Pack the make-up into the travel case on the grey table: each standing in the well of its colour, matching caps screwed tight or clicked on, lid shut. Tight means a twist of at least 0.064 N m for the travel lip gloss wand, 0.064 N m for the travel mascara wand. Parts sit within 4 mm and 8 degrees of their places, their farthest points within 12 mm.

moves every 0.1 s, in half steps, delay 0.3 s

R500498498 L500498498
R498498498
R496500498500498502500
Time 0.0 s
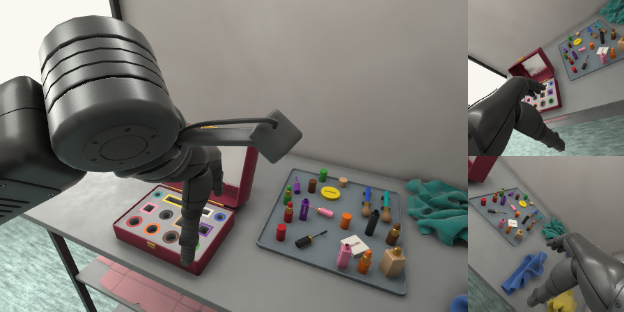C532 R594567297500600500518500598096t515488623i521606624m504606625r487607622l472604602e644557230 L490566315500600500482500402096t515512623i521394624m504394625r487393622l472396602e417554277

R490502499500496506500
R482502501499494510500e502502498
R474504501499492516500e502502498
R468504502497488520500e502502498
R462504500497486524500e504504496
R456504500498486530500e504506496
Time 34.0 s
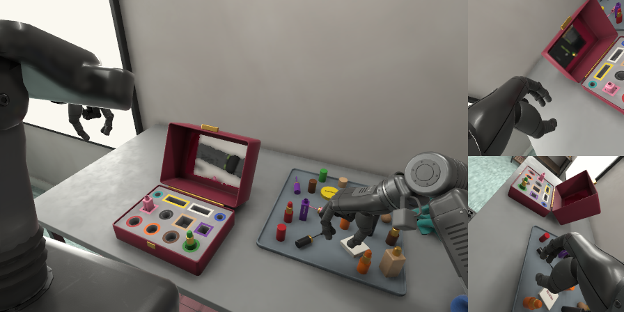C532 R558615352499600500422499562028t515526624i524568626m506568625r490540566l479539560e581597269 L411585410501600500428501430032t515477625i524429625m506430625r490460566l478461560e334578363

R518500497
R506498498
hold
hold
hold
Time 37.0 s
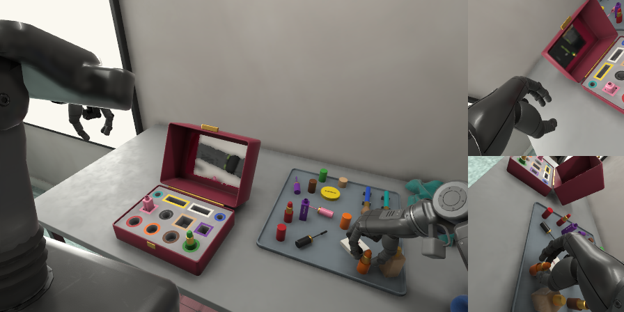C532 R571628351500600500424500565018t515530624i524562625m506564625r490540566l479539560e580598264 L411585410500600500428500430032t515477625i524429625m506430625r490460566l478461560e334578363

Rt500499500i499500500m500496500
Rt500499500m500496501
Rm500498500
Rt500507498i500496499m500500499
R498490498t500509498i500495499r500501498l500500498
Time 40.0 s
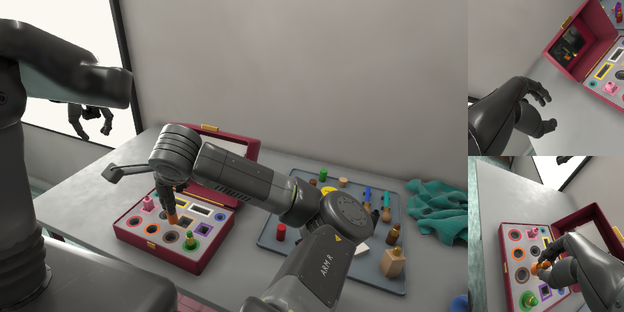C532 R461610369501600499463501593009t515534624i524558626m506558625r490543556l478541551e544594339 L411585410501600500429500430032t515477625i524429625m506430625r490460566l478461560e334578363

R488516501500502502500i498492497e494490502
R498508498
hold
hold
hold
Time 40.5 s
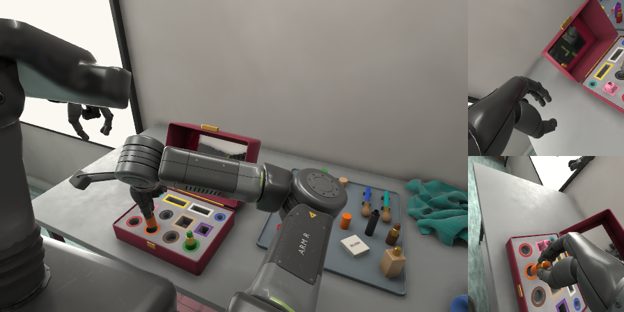C532 R450615371501600500468501595009t515534624i524558626m506558625r490543556l478541551e535586345 L411585410501600500428501430032t515477625i524429625m506430625r490460566l478461560e334578363

hold
hold
R504498498
hold
R504496498
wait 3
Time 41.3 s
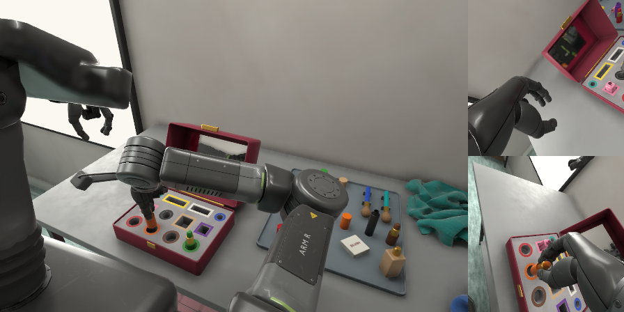C532 R450615371501600500468501595009t515534624i524557626m506558625r490543556l478541551e535586345 L411585410501600500428501430032t515477625i524429625m506430625r490460566l478461560e334578363

R502502498500500504500
R504504496498500508500
R504506496498500508500
R504508498498500506500
R502510498
R500510498
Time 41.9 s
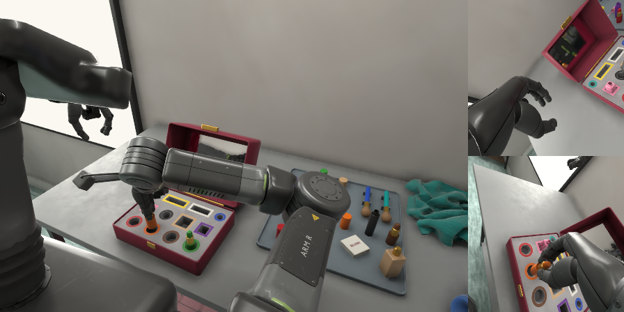C532 R450616371498600499468500595009t515534624i524557626m506558625r490543556l478541551e536588344 L411585410501600500428501430032t515477625i524429625m506430625r490460566l478461560e334578363

R500512498
R502514498
R502518498t503511496i498492497m500497499
R502518498
R502512496
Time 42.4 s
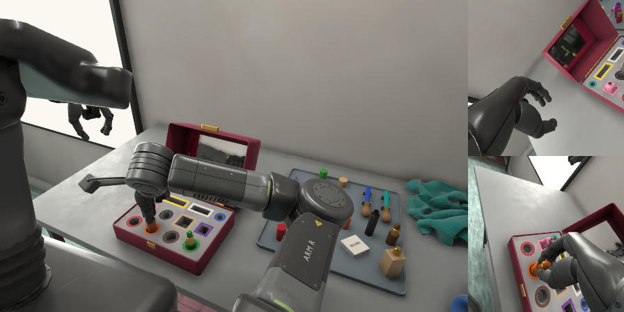C532 R450619370496600498468500595009t515534624i524557626m506558625r490543556l478541551e538591343 L411585410501600500428501430032t515477625i524429625m506430625r490460566l478461560e334578363

hold
hold
Rt502509497
Rt502508499i499494498m500498500
R500498498t501504499i499497499m500499500
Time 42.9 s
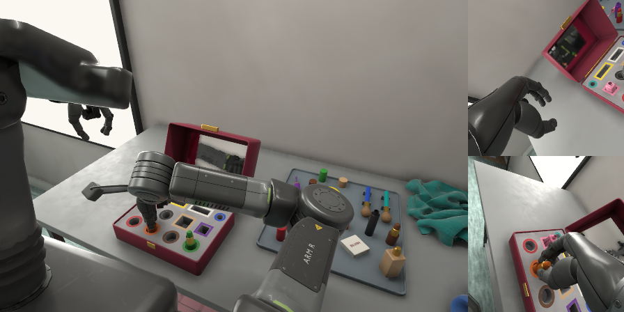C532 R451622370495600498468500595009t516534624i524558625m506558625r490543556l478541551e538593343 L411585410501600500428501430032t515477625i524429625m506430625r490460566l478461560e334578363

R500500498t500501500i500501500m500500499
Rt500500499m500501499
Rt500499500i500501500m500502500
R502488498t500498500i500502500m500503501
R502470498t500497500i500503500m500503500
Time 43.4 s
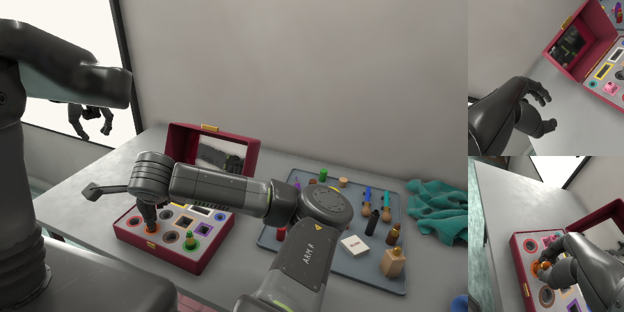C532 R450623370496600498468500595011t516533625i524559626m506559625r490543556l478541551e538593343 L411585410501600500428501430032t515477625i524429625m506430625r490460566l478461560e334578363

R504450498t500492500i500510500m500508500r500500503l500500502
R508434498t500492500i500510500m500509500r500499504l500499503
R532436500r500498507l501498506
R568458504500502500500t500497500m500504500
R599482509r500500504l500500503e579498448
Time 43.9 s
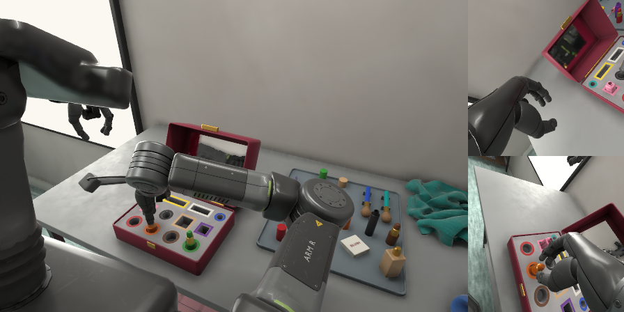C532 R451616370495600498468500595023t515527624i524566626m506565625r490542557l478541552e538590343 L411585410501600500428501430032t515477625i524429625m506430625r490460566l478461560e334578363

R613498510500502500500r500500502l500500502
R613504508500502498500r500500502l500500502
R613508508500504498500
R611506508r500500501
R613508510502502498500r500499501
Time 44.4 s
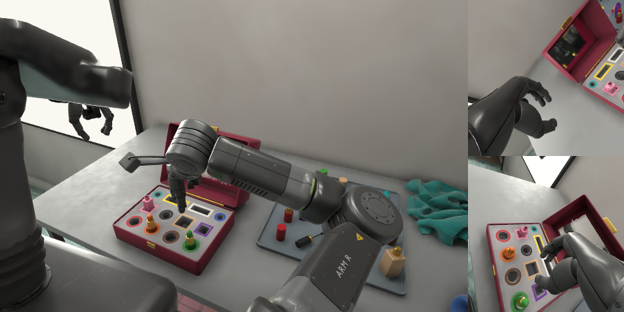C532 R472609373496600499469500595033t515523624i524571626m506571625r490541564l478540558e552587334 L411585410501600500428501430032t515477625i524429625m506430625r490460566l478461560e334578363

R613506510502502498500
R613506510500504498500
R613508508
R613508508502502498500e534500426
R613508508502502498500
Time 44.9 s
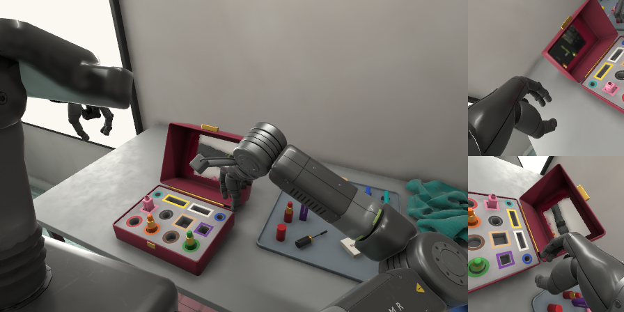C532 R501611376497600499471500596033t515523624i524571626m506571625r490540566l478539559e569592313 L411585410501600500428501430032t515477625i524429625m506430625r490460566l478461560e334578363

R611506510
R611506510500504498500
R611506510
R613506510
R611506508502502498500
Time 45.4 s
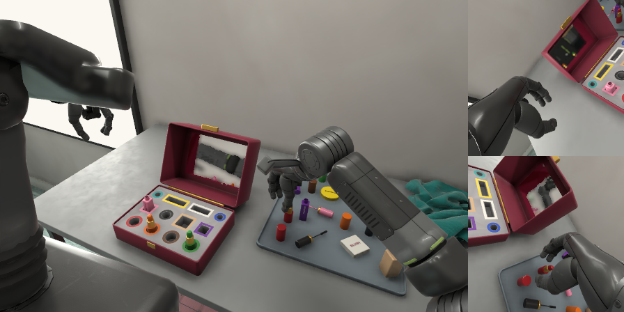C532 R530614379498600500473500596033t515523624i524571626m506571625r490540566l478539559e578593295 L411585410501600500428501430032t515477625i524429625m506430625r490460566l478461560e334578363

R609506508502504498500
R605506509
R591512507500502498500e502496494
R570522504
R542528502
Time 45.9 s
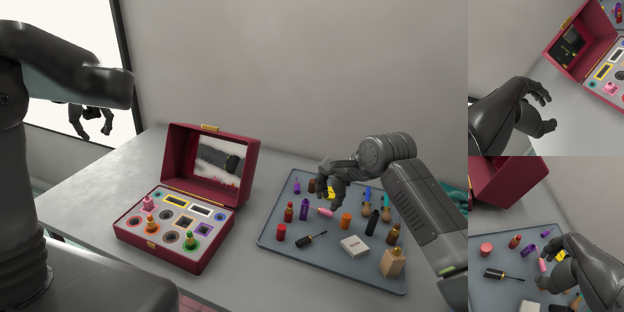C532 R559616382499600500476500597033t515523624i524571626m506571625r490540566l478539559e580593287 L411585410501600500428501430032t515477625i524429625m506430625r490460566l478461560e334578363

R518530501
R502522500
hold
R498500498
hold
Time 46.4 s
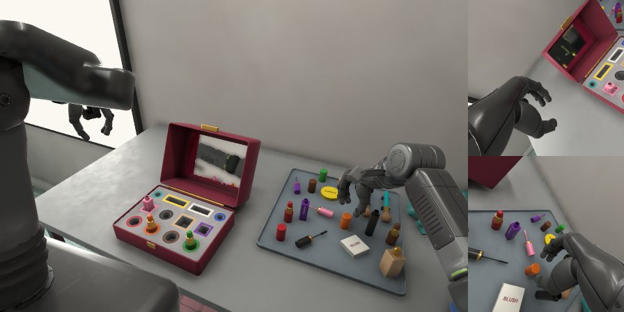C532 R572622383500600500476500597033t515523624i524571626m506571625r490540566l478539559e580594286 L411585410500600500428501430032t515477625i524429625m506430625r490460566l478461560e334578363

hold
hold
hold
R496496498
hold
R498498500
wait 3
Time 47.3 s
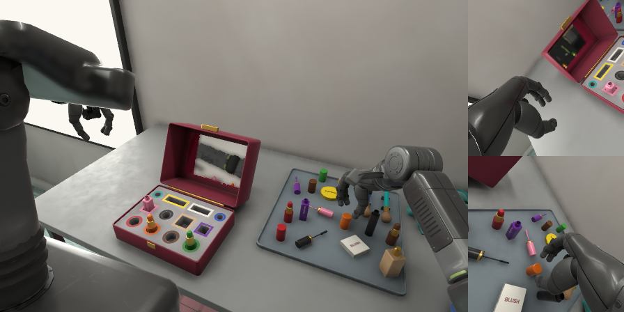C532 R572623383500600500476500597033t515523624i524571626m506571625r490540566l478539559e580594285 L411585410500600500428500430032t515477625i524429625m506430625r490460566l478461560e334578363

R498508498
R498518498
R498528498
R500528500
R500526498
R498516498
